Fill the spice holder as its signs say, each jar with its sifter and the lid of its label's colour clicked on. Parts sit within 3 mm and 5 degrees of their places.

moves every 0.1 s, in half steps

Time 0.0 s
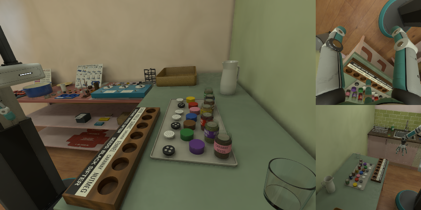C522 R381533323500600500541500591158t500410647i585472647m553573647r447573647l415472647e328401377

R498498500
Ri502499499l498499499
Ri510497495l490497495
Ri519494490l481494490
Ri518494489l482494489
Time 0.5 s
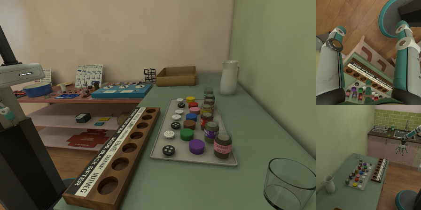C522 R381533323500600500541500591158t500410647i600467640m553573647r447573647l400467640e329401377

Ri517495487l483495487
hold
Ri509497492l491497492
hold
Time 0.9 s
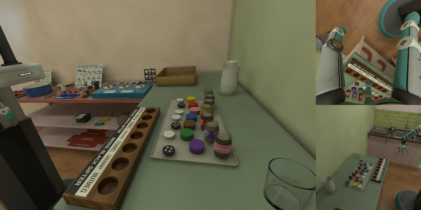C522 R381533323500600500541500591158t500410647i610464632m553573647r447573647l390464632e329401377

Ri504499496l496499496
Ri502499498l498499498 B502502501
B508507504
B516514508
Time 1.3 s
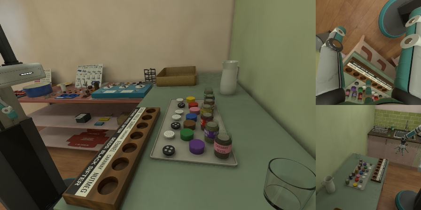C522 R383533325500600500540500592158t500410647i613463629m553573647r447573647l387463629e330401378

B524522513
B530528517
B536534520
B541538522
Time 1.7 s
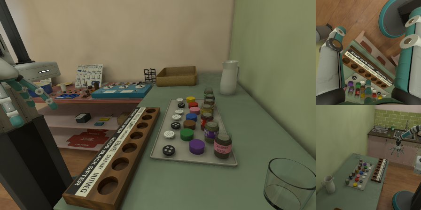C522 R406533336500600500535500594158t500410647i613463629m553573647r447573647l387463629e348401386

B545542524
R500500502 B548545526
B549546527
B549546527
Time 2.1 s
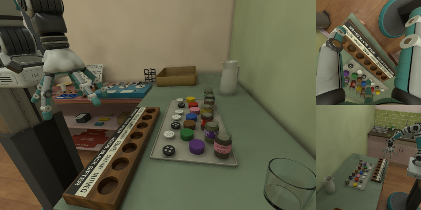C522 R439533356500600500528500596158t500410647i613463629m553573647r447573647l387463629e376401400

B547545526
B545543525
B542539523
B538535521
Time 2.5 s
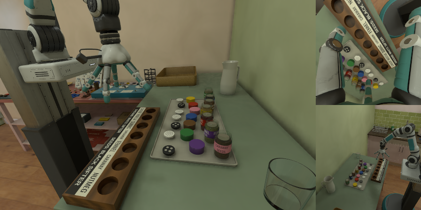C522 R467533376500600500521500598158t500410647i613463629m553573647r447573647l387463629e402401416

B532529518
B525523514
B518517510
B510510505
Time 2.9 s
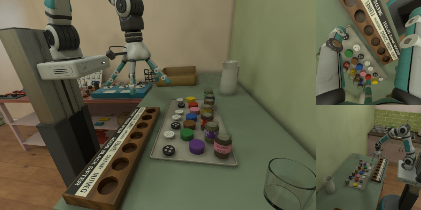C522 R481533388500600500517500599158t500410647i613463629m553573647r447573647l387463629e416401426

hold
hold
hold
hold
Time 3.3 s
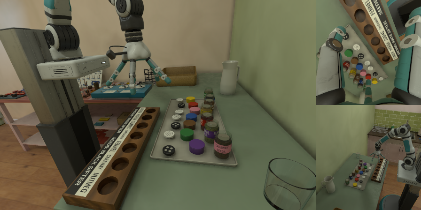C522 R481533387500600500517500599158t500410647i613463629m553573647r447573647l387463629e417401427

hold
R511504506500510500500t500503500m498498500r502498500
R523508510500520500500t500506500m496495500r504495500
R533512511500528500500t500509500m495493500r505493500
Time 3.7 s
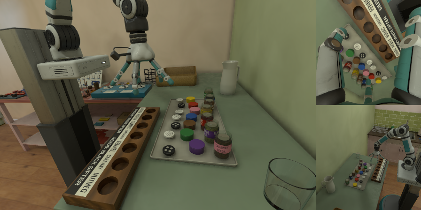C522 R485534389499600500526500596154t500415647i613463629m550569647r450569647l387463629e419402426

R539514512500532498500t500510500m495492500r505492500
R540514514500534498500t500509500m494492500r506492500
R540514514500534500500t500507500m494492500r506492500
R540514516500534500500t500505500m494491500r506491500
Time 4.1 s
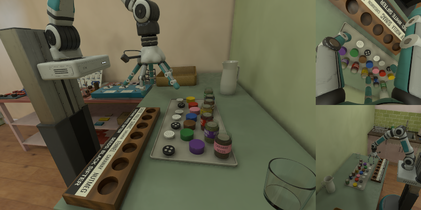C522 R494538392499600500550500586130t500426647i613463629m542559647r458559647l387463629e426406426

R540514516500534500500t500505500m494491500r506491500
R542514515500534498500t500506500m494491500r506491500
R542516515500534498500t500507500m493491500r507491500
R540516514500534500500t500508500m493491500r507491500
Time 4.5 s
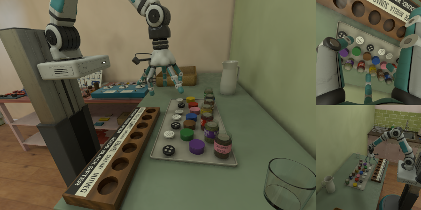C522 R504542395500600500571500571106t500434647i613463629m535547647r465547647l387463629e433410425

R540514514500534500500t500508500m493491500r507491500
R540514514500534498500t500508500m493491500r507491500
R540514514500534498500t500508500m493491500r507491500
R540514514500534500500t500508500m496495500r504495500
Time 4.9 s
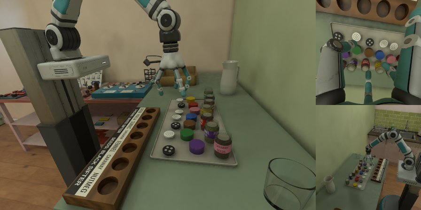C522 R513545398500600500587500550082t500445647i613463629m527537647r473537647l387463629e440415425

R542514515500534500500t500509500m497495500r503495500
R542514515500534498500t500510500m498496500r502496500
R540514514500534498500t500511500
R540514514500534498500t500504499i499501501m497495499r503496499l501501501
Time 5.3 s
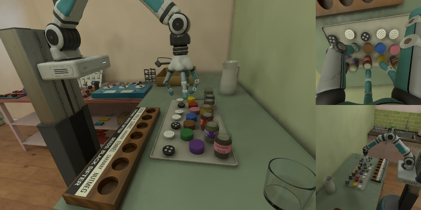C522 R523549402500600500597500526067t500457647i613463629m524533647r476533647l387463629e447421426

R540514514500534500500t500511497i497501503m493491497r507491497l503501503
R540514514500534500500t500501500i500501500m499500500r501500500l500501500
R542516515500534498500t500501501i501500499m502503501r498503501l499500499
R542514515500534498500t500498501
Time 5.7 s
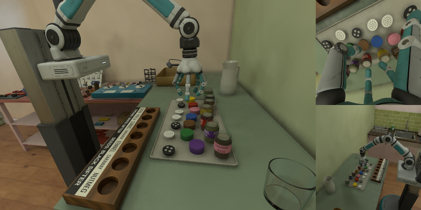C522 R533552405500600500600500500062t500460647i611464631m522531647r478531647l389464631e453428427

R540514514500534500500i503499497r498502500l497499497
R540514514500534500500m501501500
R540516514500534498500
R541516512500534498500i502499498l498499498
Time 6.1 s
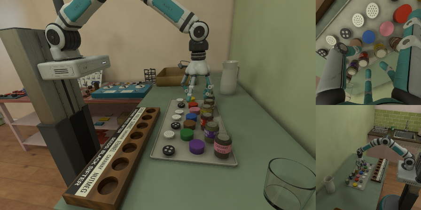C522 R541555408500600500597500477064t500460646i612464630m523532647r476532646l388464630e459435428

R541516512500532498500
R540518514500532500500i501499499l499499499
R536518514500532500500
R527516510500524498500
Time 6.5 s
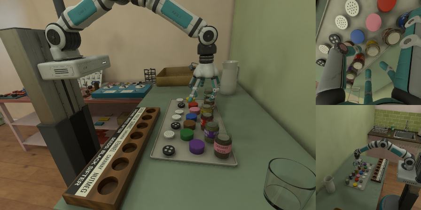C522 R551560411499600500588501452064t500460646i613463629m524532647r476532646l387463629e464445429

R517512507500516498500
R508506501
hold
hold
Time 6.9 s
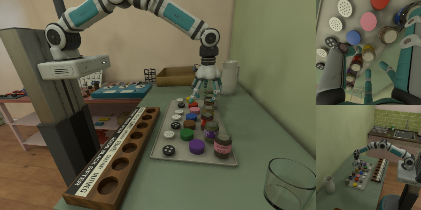C522 R553562412500600500585500448064t500460646i613463629m524532647r476532646l387463629e466448430

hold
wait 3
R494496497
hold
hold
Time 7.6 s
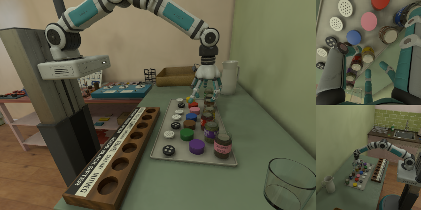C522 R552561411500600500585500448064t500460646i613463629m524532647r476532646l387463629e465447430

hold
R499502492500492500500t500499500r500501500
R502506484500482500500
R508512475500470500500
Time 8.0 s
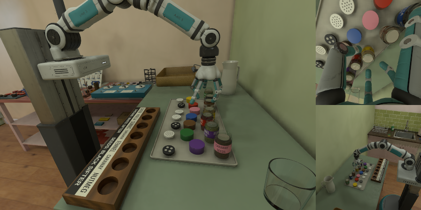C522 R553562410500600500588500453065t500459646i613463629m524532647r476533646l387463629e466449429

R509514469500464500500
R506512473500470500500
R502506484500480500500
R499502494500490500500
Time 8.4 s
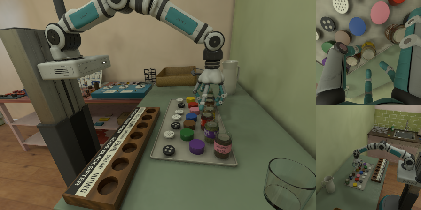C522 R555565405499600500596501474065t500459646i613463629m524532647r476533646l387463629e467454426

R498498498
hold
hold
hold
R498516500t500503500m498497500r502497500
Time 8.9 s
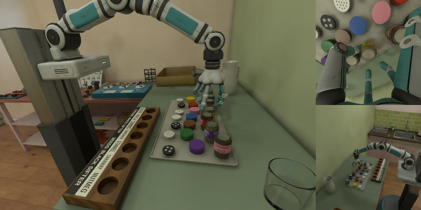C522 R555565405500600500597500475065t500459646i613463629m524532647r476533646l387463629e467454426

R498532500500500498500t500507500m495494500r504494500
R498532500t500510500m494492500r505492500
R498518500t500510500m497495500r506492500
R498508500t500505500m497495500r503496500
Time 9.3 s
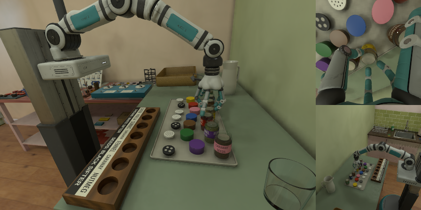C522 R555572405500600500597500475045t500470647i613463629m519525647r482525647l387463629e468458426

Rt500501500m499499500r500499500
Rt500507497i498501501m495494497r503495497l502501501
Rt500514493i495502504m492489494r507490494l505502504
Rt500517492i494502505m491487493r509489494l506502505
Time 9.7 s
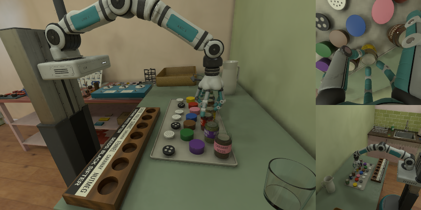C522 R555572405500600500597500475041t500472646i609465632m517524646r483523645l391464632e469458426

R498496500i494502505r508489494l506502505
R496484499t500518491i494502505m490485492r509487493l506502505
R493468503500502500500i494502505l506502505
R482450511500508500500i494502504l506502504
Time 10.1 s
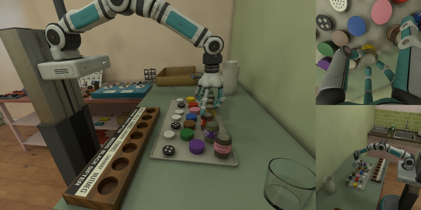C522 R554568405500600500596500473041t500472645i602467638m517524646r483523645l398467638e468456426

R466440523500516500500i494502504r509487494l506502504
R448444539500526500500i493502504l507502504
R430460550500534500500i493502504l507502504
R419478554500538500500i493502504l507502504
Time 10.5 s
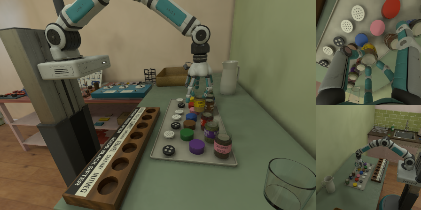C522 R545558413501600500590499457041t500472645i595469642m517524646r483523646l405469642e461438431

R413490553500542502500t500517492i494502503r508488494l506502503
R411498551502542502500
R410500547502542500500t500516493m491486493
R405500540500542500500
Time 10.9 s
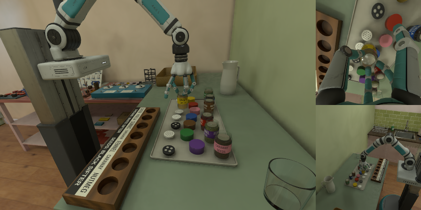C522 R523558426501600500570499428041t500472646i590471645m517523646r483523646l410471645e452424436

R402500534500542500500r508489494
R401502527502542500500t500515492m492487493r507489494
R402502521502542502500t500515493r507490495
R400502517502542502500m492487494
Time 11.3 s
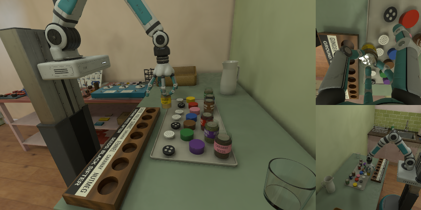C522 R502559432500600500544500410041t500472646i590471645m517523646r483523646l410471645e443415439

R401502513500542500500
R410502508500536500500
R426504505500528500500
R451506503502520502500
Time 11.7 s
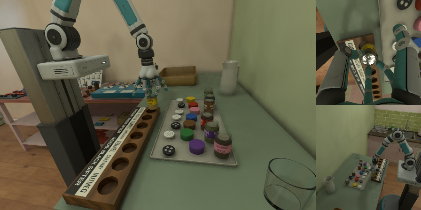C522 R485560434501600500520499402041t500472646i590471645m517523646r484523646l410471645e435408440

R472506500502512502500t500514493r506490495
R486502498
hold
R496498499
hold
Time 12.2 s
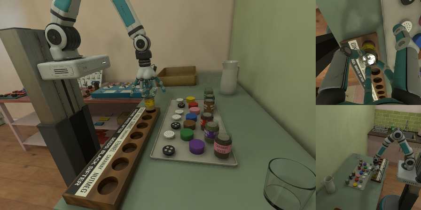C522 R482561434500600500517500401041t500472646i590471645m517523646r483523646l410471645e434408440

hold
hold
R498502500
R500510502
R500514502
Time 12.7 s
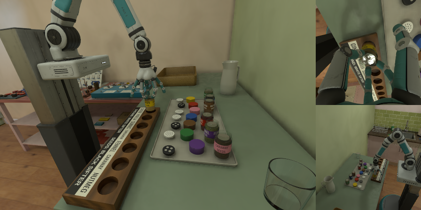C522 R482562435500600500517500401041t500472646i590471645m517523646r483523646l410471645e436409440

R498518500
R498524498
R496530497
R498524498
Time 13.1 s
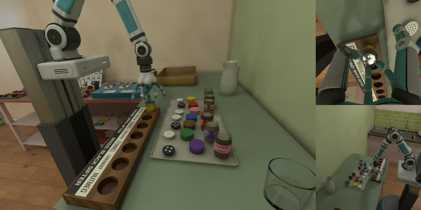C522 R482568435500600500517500401041t500472646i590471645m517523646r483523646l410471645e440412440

R498514500
R498504500
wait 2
Rt500511495m494490495r505492496
R498498498t500504499m498496499r502497499
Rt500499500m500501500r500501500
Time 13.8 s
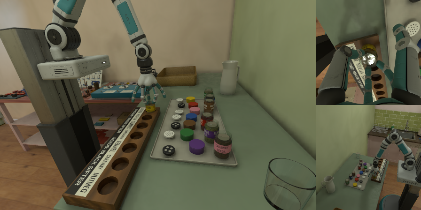C522 R483569435500600500517500401044t500470646i590471645m518524647r483524646l410471645e442413440

hold
R496496499m500501500r499501500
R498490500t500500499m501501500
R500480498t500497500m502502500r498502500
R504468499500502498500t500492500i508498496m504505500r496505500l492498496
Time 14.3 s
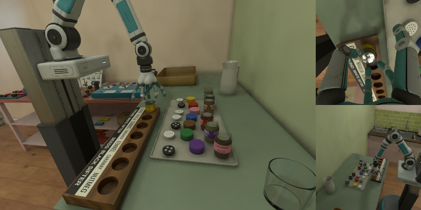C522 R483567435500600500517500401048t500468646i590471645m519526647r481525646l410471645e440412440

R522452501500504498500t500491500i513496492m505507499r495507500l487496492
R544446505500508500500t500494500i513496492m504506499r496506500l487496492
R573456509500512500500i513496491m502503500l487496491
R595474513500516500500i510497493l490497493
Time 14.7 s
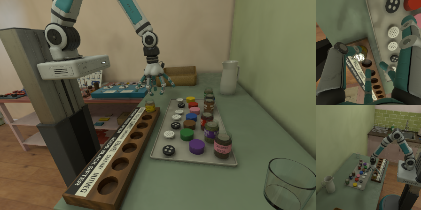C522 R495557437501600500509500400063t500460646i606466635m524532646r477532646l394466635e437410441

R603492514500518500500t500499501i508497493l492497493
R605504514500518500500r500501500
R605508514500518500500i502499498l498499498
R605508514500518498500i502499498l498499498
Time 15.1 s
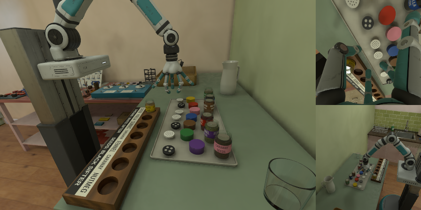C522 R519558440499600500495500400065t500459647i610464632m524532646r477533646l390464632e448419443

R605508514500518498500i504499496l496499496
R603508514500518498500
R605510514500516498500
R605508514500516498500i504499496l496499496
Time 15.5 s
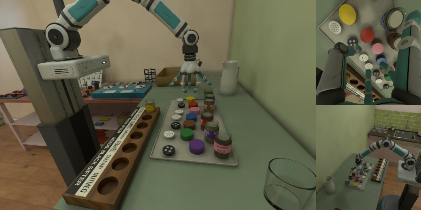C522 R542561443499600500482500402065t500459647i610464632m524532646r477533646l390464632e460433445

R601508513500518498500
R597508513500516498500
R587510511500514498500
R575510509500512498500
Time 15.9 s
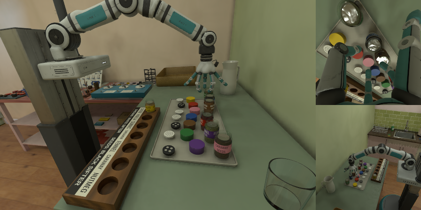C522 R563563446499600500471499404065t500459647i611464631m524532646r477533646l389464631e470454446

R552508504501510496500
R530508501
R512502500500502498500
R502500500
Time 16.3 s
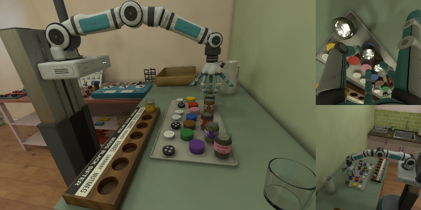C522 R569565447500600500467500406065t500459647i611464631m524532646r477533646l389464631e473466446

hold
hold
R498496498
hold
hold
